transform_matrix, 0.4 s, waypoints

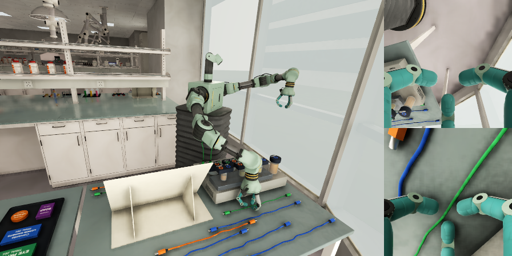R 550 -496 1, 13 -9 -99, -80 59 -16, 26, tips 0 -21 133, 18 10 132, -18 10 132. L 553 227 369, -3 -8 -100, 38 92 -8, 30, tips 0 23 133, 20 -12 132, -20 -11 133. Base. Camera 674 -1291 658, -48 81 -33, 85 52 4
right matrix: -0.593 -0.795 0.128 0.550 -0.805 0.585 -0.094 -0.496 0.000 -0.158 -0.987 0.001; gripper: 0.026; thumb: 0.000 -0.021 0.133; index: 0.018 0.010 0.132; middle: -0.018 0.010 0.132
left matrix: -0.924 0.381 -0.032 0.553 0.382 0.921 -0.077 0.227 0.000 -0.083 -0.997 0.369; gripper: 0.030; thumb: 0.000 0.023 0.133; index: 0.020 -0.012 0.132; middle: -0.020 -0.011 0.133
base: 0.000 0.000 0.000

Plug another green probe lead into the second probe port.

right matrix: -0.593 -0.800 0.097 0.549 -0.805 0.588 -0.073 -0.496 0.001 -0.121 -0.993 -0.002; gripper: 0.021; thumb: 0.000 -0.016 0.133; index: 0.015 0.008 0.133; middle: -0.015 0.008 0.133
left matrix: -0.924 0.381 -0.032 0.553 0.382 0.921 -0.077 0.227 0.000 -0.083 -0.997 0.368; index: 0.020 -0.012 0.133
